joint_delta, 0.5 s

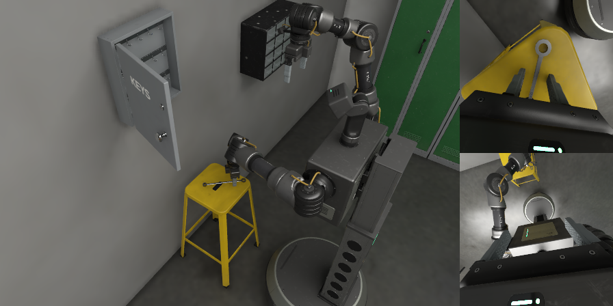R joints 166 4 -124 69 43 111 -84, 315 -27 1403, 0 0 -100, 0 -100 0, 110. L joints 84 -12 -132 55 -52 17 -151, 567 4 662, 0 0 -100, -69 72 0, 45. Torso joints 644. Camera -174 1053 2110, 42 -58 -70, -81 -59 0

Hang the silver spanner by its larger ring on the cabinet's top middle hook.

L500500500500500500500455
